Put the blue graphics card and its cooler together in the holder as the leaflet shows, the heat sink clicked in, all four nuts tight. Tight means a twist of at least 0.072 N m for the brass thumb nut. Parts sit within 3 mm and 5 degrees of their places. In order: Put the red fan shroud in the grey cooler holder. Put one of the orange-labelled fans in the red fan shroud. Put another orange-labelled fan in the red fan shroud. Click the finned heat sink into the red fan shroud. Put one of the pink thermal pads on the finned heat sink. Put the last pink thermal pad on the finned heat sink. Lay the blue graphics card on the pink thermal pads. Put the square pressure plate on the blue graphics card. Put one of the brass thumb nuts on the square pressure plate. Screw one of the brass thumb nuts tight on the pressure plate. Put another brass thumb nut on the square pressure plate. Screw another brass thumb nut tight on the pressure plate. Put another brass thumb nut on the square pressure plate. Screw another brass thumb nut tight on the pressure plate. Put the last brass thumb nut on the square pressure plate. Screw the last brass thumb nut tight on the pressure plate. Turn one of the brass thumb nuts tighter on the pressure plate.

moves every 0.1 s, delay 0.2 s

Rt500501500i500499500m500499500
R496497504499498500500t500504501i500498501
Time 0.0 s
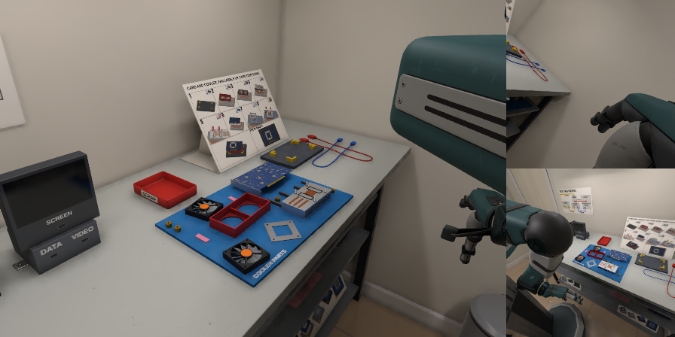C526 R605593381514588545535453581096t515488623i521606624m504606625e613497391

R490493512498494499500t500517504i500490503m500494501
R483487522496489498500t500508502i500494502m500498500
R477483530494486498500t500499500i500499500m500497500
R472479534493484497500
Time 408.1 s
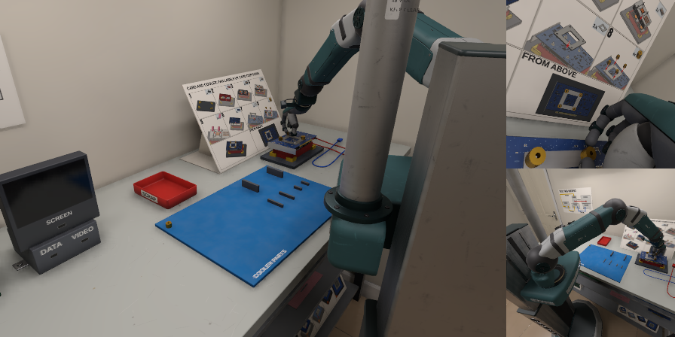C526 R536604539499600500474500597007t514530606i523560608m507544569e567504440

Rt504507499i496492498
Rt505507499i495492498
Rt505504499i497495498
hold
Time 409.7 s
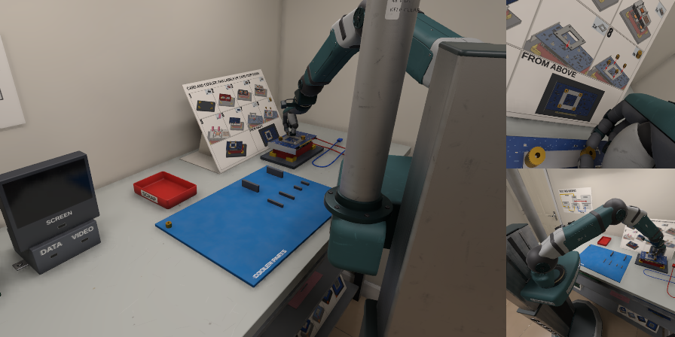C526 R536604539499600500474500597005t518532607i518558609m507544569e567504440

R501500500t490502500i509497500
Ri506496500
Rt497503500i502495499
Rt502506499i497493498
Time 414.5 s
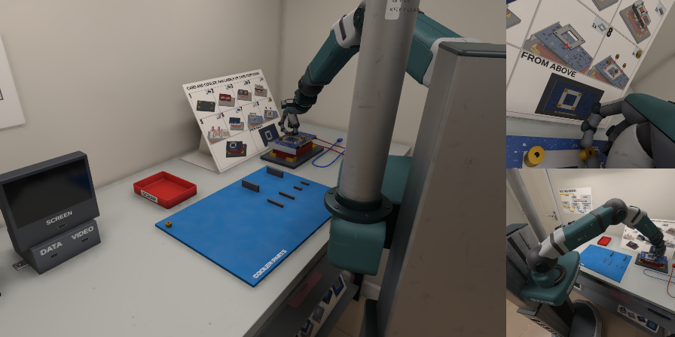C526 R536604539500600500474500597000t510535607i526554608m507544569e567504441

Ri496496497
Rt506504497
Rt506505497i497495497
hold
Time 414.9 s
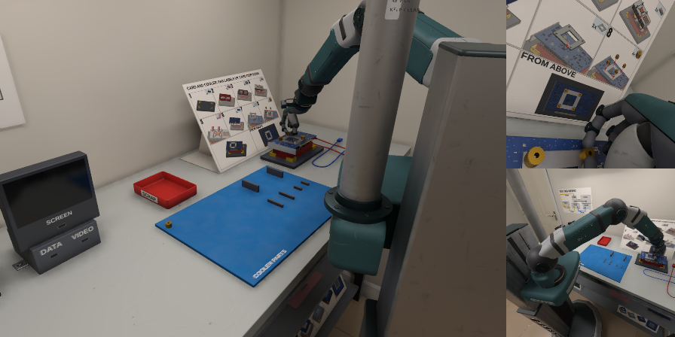C526 R536604539499600500474500597001t513534608i523555609m507544569e567504441

Rt504505497
R499500500t501504498i500495498
Rt501500499i500500499
Rt501497499i499504499
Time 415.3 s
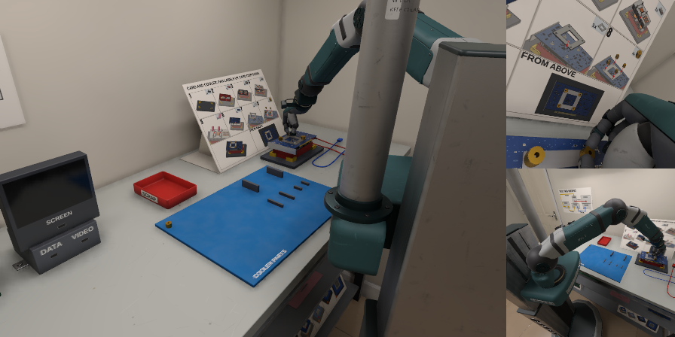C526 R536604539499600500474500597002t518533607i519556609m507544569e567504441

hold
hold
Rt499499500i500501500
Ri501501500
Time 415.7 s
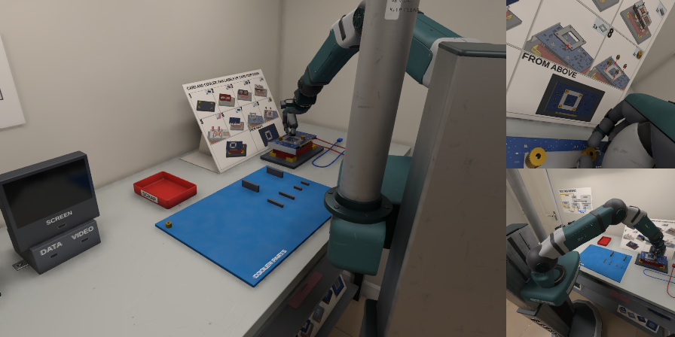C526 R536604539499600500474500597007t519530606i518560608m507544569e567504441

R502500500t501500500i500501500
Rt500501500i499502500m500500502
Rt499500500i499503500m500499505
Rt499500500
Rt500505500i501495500
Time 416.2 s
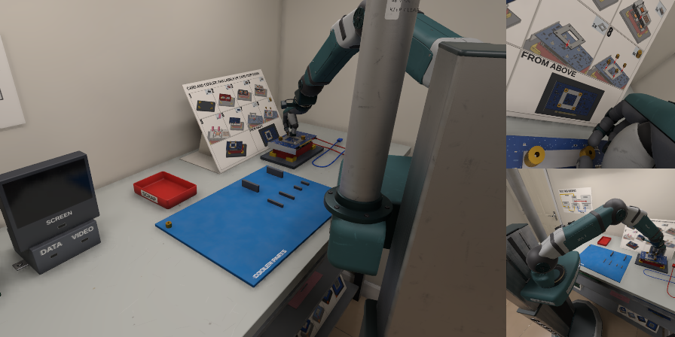C526 R536604539500600500474500597008t519530606i518562608m507544570e567504441

Rt500505500
hold
Rt500498500i501494500
Rt500499499i500498499
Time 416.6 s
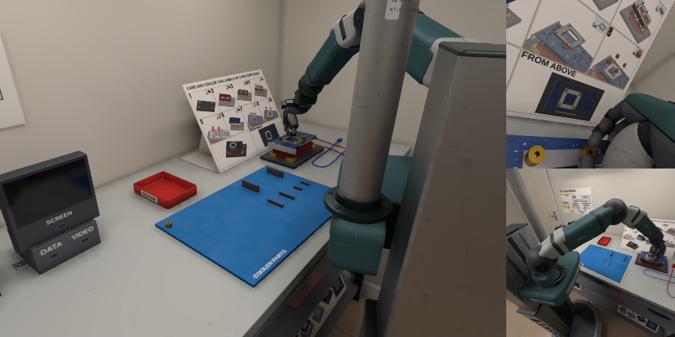C526 R536604539500600500474500597003t518533607i519559608m507543574e567504441

Rt500502498i500497498m500500498
Rt500505497i500497497m500500497
Rm500500497
Rt500504498i501495498m500500497
Rm500500497
Rm500500497
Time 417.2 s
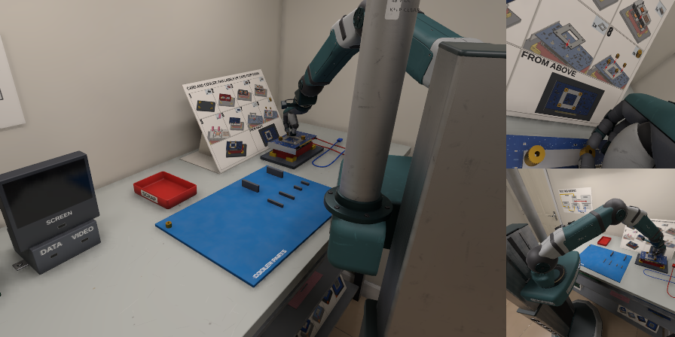C526 R536604539500600500474500597002t518533606i518557608m507543571e567504441

Rm500500497
hold
Rm500500497
hold
Ri501495497m500500497
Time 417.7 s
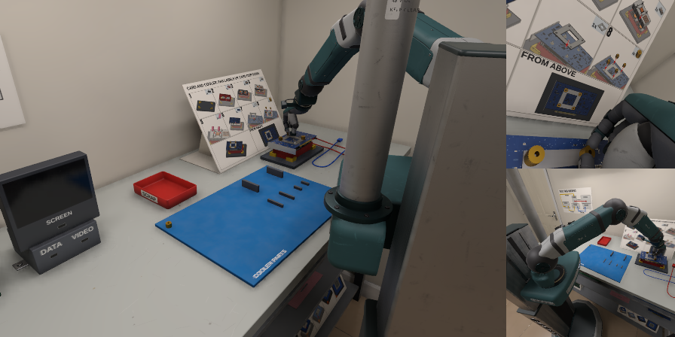C526 R536604539500600500474500597002t518533606i519557608m507544567e567504441

hold
hold
Rm500501499
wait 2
Rt500504498i500497498m500500501
Rt500499500i500503500m500499502
Rt500498500i501505500m500499503
Rt497498500i503504500m500500503
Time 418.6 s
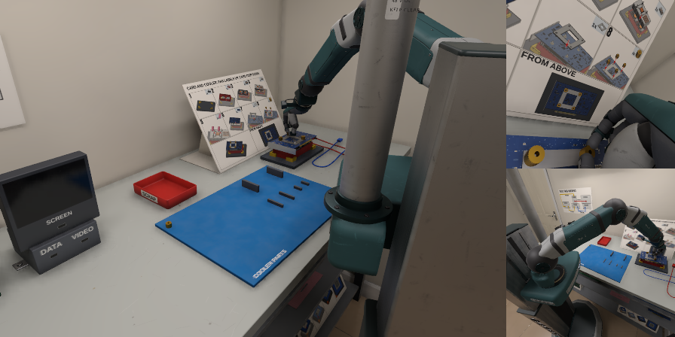C526 R536604539500600500474500597002t518533606i518557608m507544563e567504441

Rt494500500i507501500m500500503
R500500500t491501500i509497500
Rt491502500m500500502
Rt496503499i502495499
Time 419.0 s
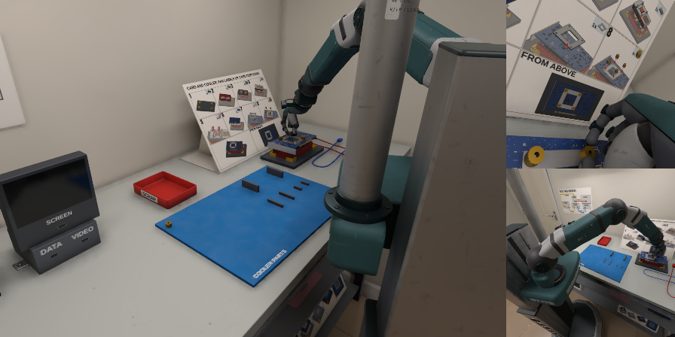C526 R536604539500600500474500597006t514532607i523561608m507544567e567504441

Rt502506499i498494499
Rt505508498i496492498m500500501
Rt505506499i496494498
Rt505505499m500500501
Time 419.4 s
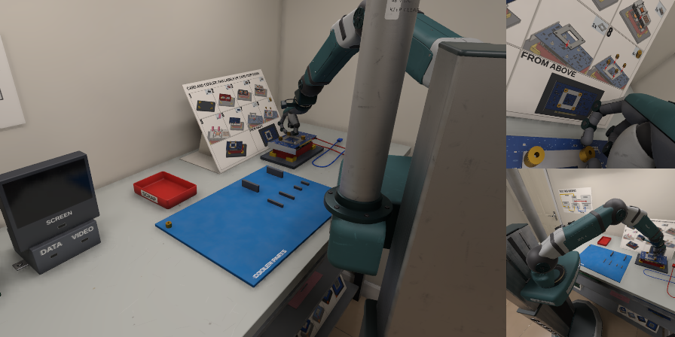C526 R536604539500600500474500597000t509535606i527555608m507544569e567504441

R499500500t505504498i496496498
Rt506504498
Rt507504497i496496497
Rt507505497i496496497
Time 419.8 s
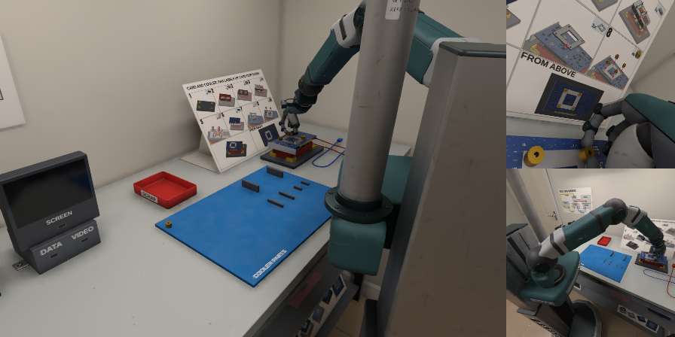C526 R536603539499600500474500597000t510535607i525555609m507544570e567504441

Rt507505497
Rt506505497i497495497m500500501
Rt505506497i499495497
Rt503500499i499500499
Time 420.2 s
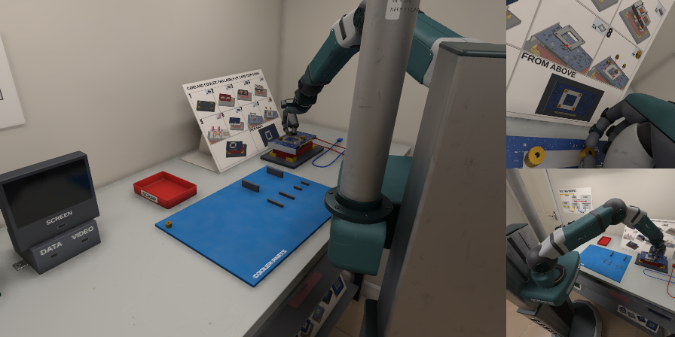C526 R536603539499600500474500597002t516534607i520557609m507544570e567504440

Rt502499499i500503499
Rt502498499i500505499
Rt499498500i501504500
Rt495499500i505501500
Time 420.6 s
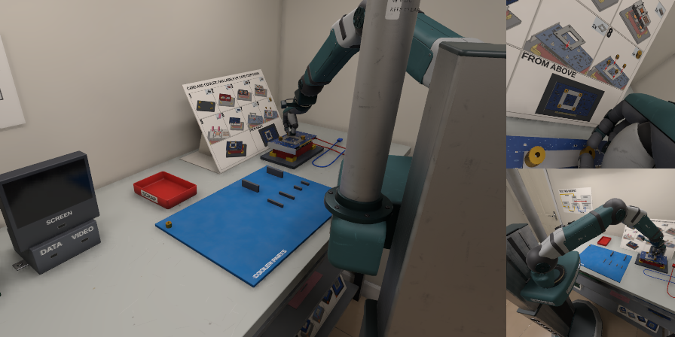C526 R536604539499600500474500597004t519533606i518559608m507544570e567504440

Rt490501500i508498500
R501500500t490502500i509496500
Rt493503500i505496500
Rt499505499i500494499
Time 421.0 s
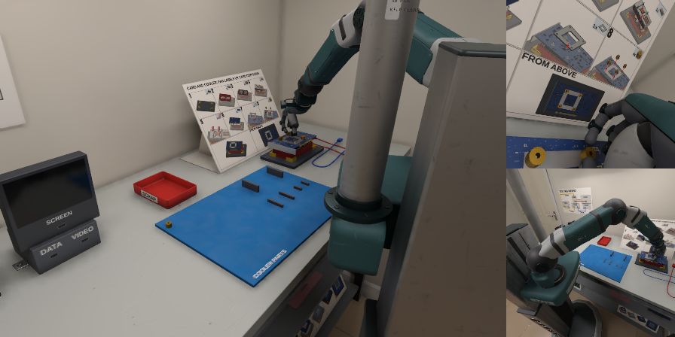C526 R536604539499600500474500597005t513532606i525560608m507544570e567504440

Rt503507499i496493498
Rt505507499i495493498
Rt505505499
Rt505504498i497496498
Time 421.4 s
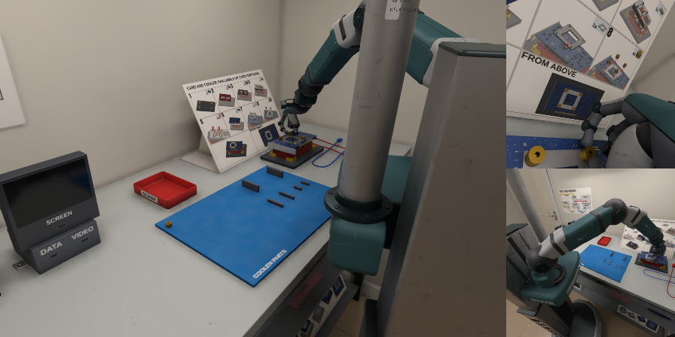C526 R536604539500600500474500597000t509536606i526554608m507544570e567504441

Rt506504497
Rt506504497i497496497
Rt507505497i497496497
Rt507505497i496496497
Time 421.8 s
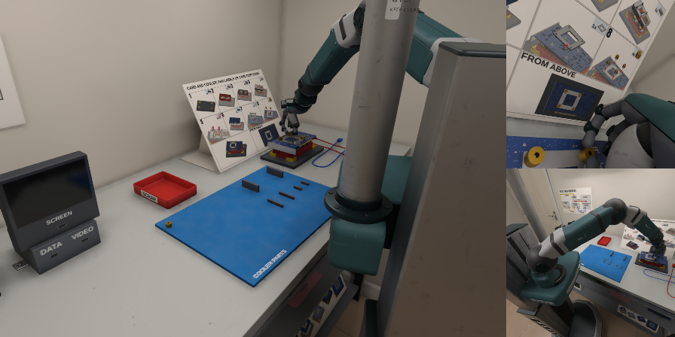C526 R536603539499600500474500597000t511535607i524555609m507544570e567504440

hold
Rt506505497i498495497
hold
Rt502499499i499502499
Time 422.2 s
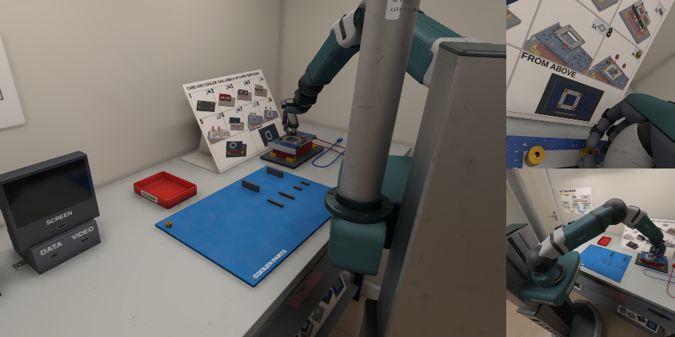C526 R536603539499600500474500597002t516534607i519557609m507544570e567504440

Rt502498499i499504499
R499500500t501498500i500504500
Rt496499500i503503500
Rt492500500i508500500
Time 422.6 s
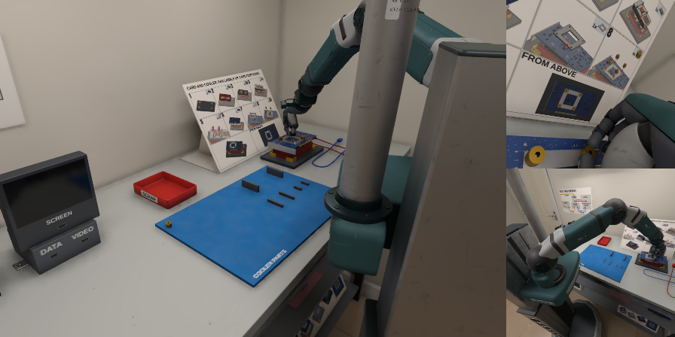C526 R536604539499600500474500597005t519532606i518560608m507544571e567504440

R502500501t489501500i509497500
Rt492502500i507496500
Rt497504500i502495500
Rt502506499i497493498
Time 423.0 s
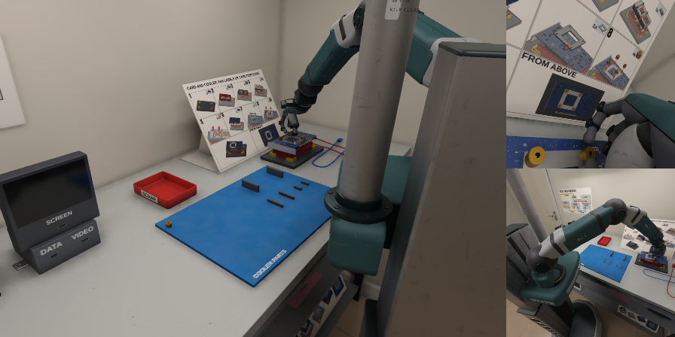C526 R536604539500600500474500597005t510532606i527560608m507544571e567504440

Rt505508499i496492498
Rt505505499i496494498
Ri497496498
Rt505504498
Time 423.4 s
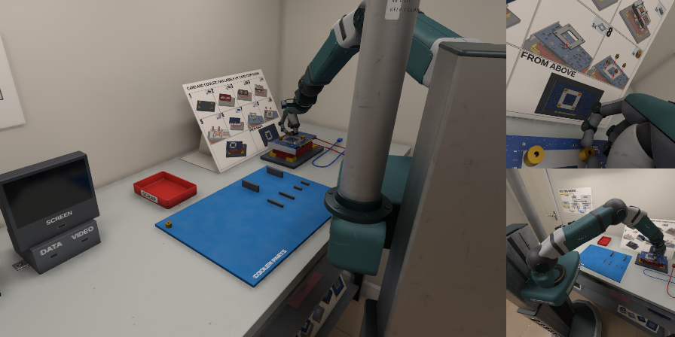C526 R536604539500600500474500597000t510536607i526554608m507544571e567504441

Rt506504497i496496497
Rt507504497i496497497
R499501499t507505497i496496497
Rt507505497i497496497
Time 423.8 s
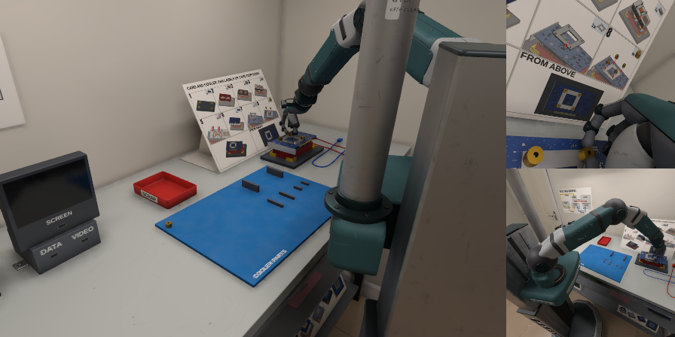C526 R536603539500600500474500597000t512534607i524555609m507544571e567504441

Ri498495497
Rt505505497
Rt502499500i499500500
Rt502498500i499503500
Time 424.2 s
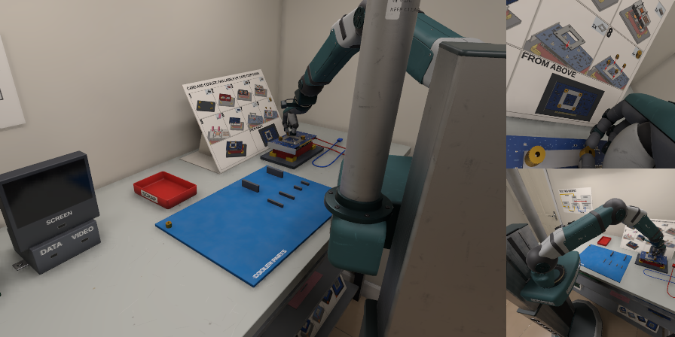C526 R536604539499600500474500597002t517534607i519557609m507544571e567504440

Rt501497500i499505500
Rt499498499i502503499
Rt494500500i506501500
R502499501t490502500i509498500
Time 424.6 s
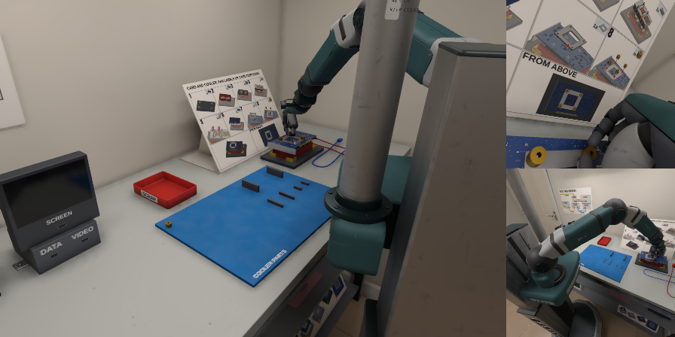C526 R536604539499600500474500597006t519531606i518561609m507544571e567504440

Rt490502500i508497500
Rt494503499i504495499
R500500500t500505499i499494498
Rt504507499i496492498
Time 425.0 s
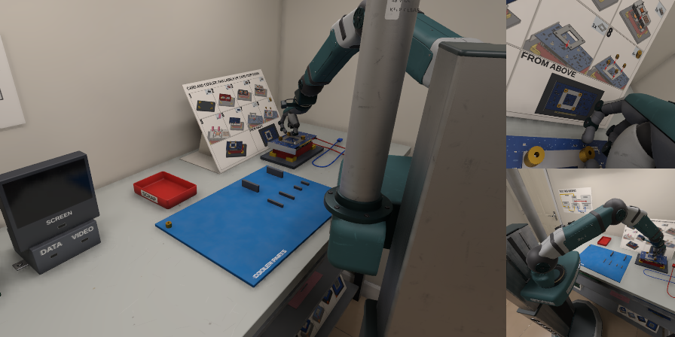C526 R536604539500600500474500597004t509533606i528559609m507544571e567504441

Rt506506499i496494498
Ri497496499
hold
Rt506504498i497496498
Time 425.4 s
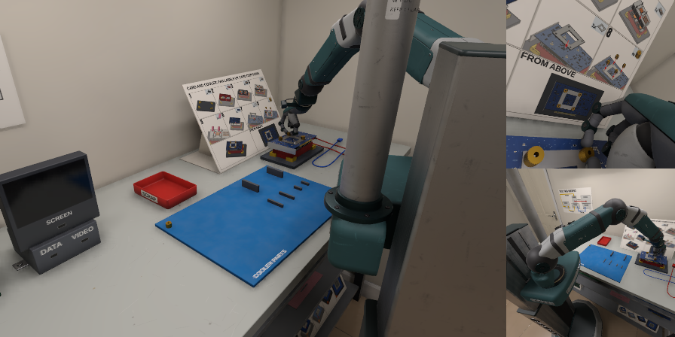C526 R536603539499600500474500597000t510536607i526554608m507544571e567504441

R499501500t506504498i496496498
Rt507504497
Rt507505497i496496497
Rt507505497
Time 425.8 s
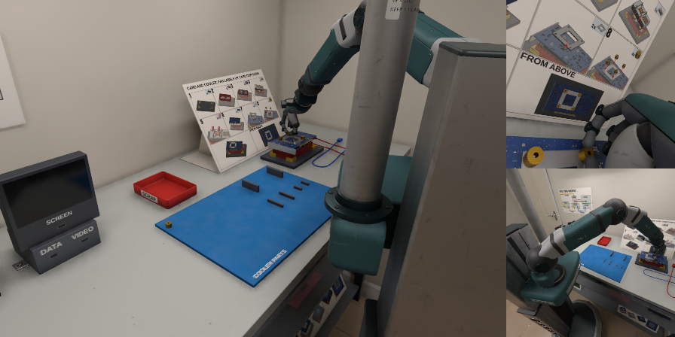C526 R536603539499600500474500597000t512534607i523555609m507544571e567504441

Ri498495497
Rt503500499i498500499
Rt503499499i499502499
Rt502498499i499505499
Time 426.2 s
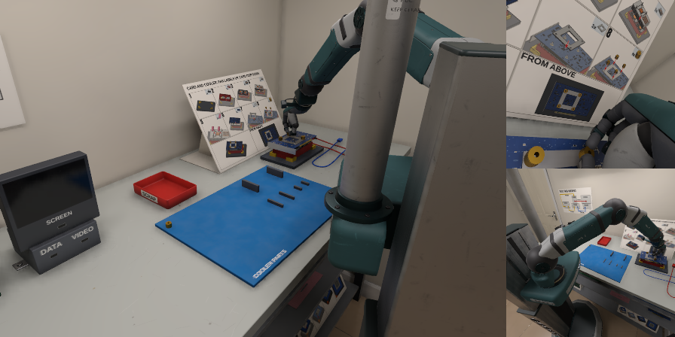C526 R536603539499600500474500597002t517534607i519557609m507544571e567504440

Rt500498500i500504500
Rt496499500i504502500
R502500500t491500500i508499500
Rt490502500i510497500
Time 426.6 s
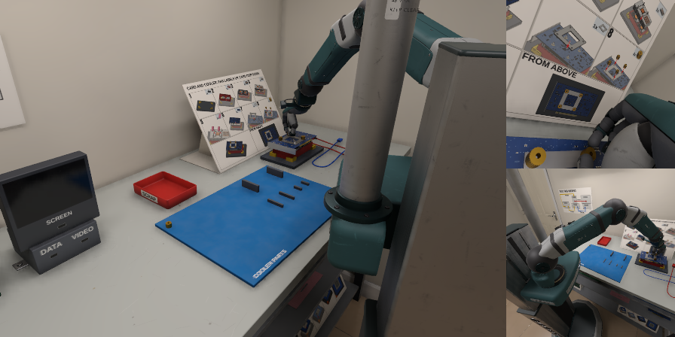C526 R536604539499600500474500597006t519532606i518561608m507544571e567504441

Rt492503500i506496500
Rt498504500i501494500
Rt503507499i497493498
Rt505507498i495492497
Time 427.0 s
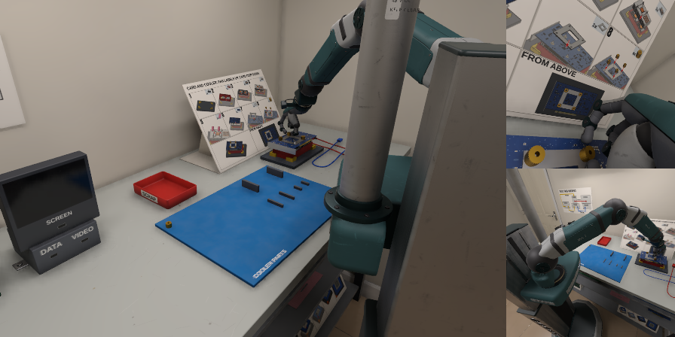C526 R536604539500600500474500597003t508533606i528558608m507544571e567504441

Rt505505499
Ri497496498
Rt506504498i497496498
Ri496496497
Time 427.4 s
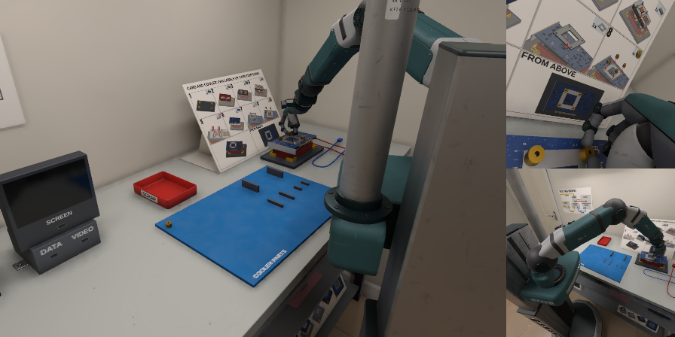C526 R536604539500600500474500597000t510536607i525555609m507544571e567504441

Rt507504497
Ri496496497
R500500500t506505497
R499500500t506505497i498495497
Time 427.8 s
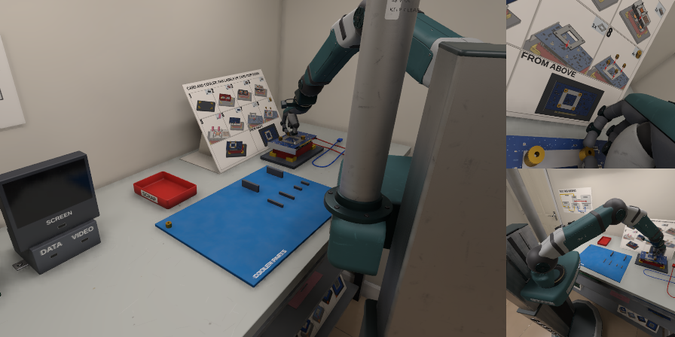C526 R536604539500600500474500597001t514534607i522556609m507544571e567504440

hold
Rt502499499i499501499
Rt502498499i499504499
Rt501497500
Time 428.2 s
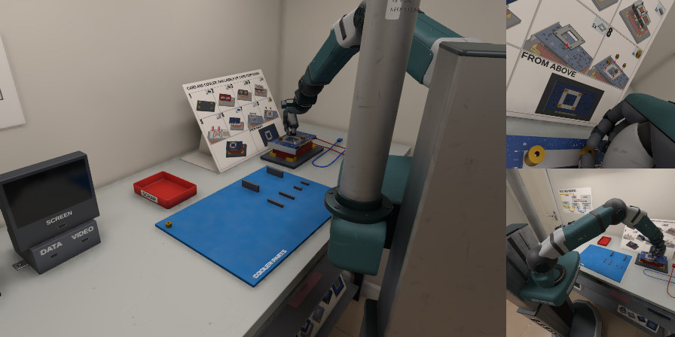C526 R536604539499600500474500597002t518534607i519557609m507544571e567504440

Rt498498500i503503500
Rt493500500i507500500
Rt489502500i509498500
R501500500t490503500i507497500
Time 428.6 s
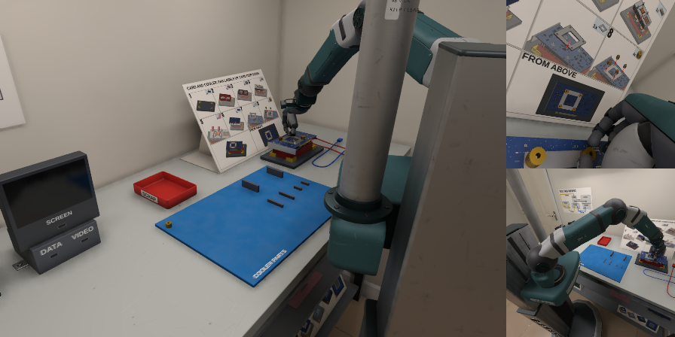C526 R536604539499600500474500597007t518531606i520561608m507544571e567504440

Rt496504500i503495500
Rt502506499i499493499
Rt505507499i496492498
Rt506505499i496494498
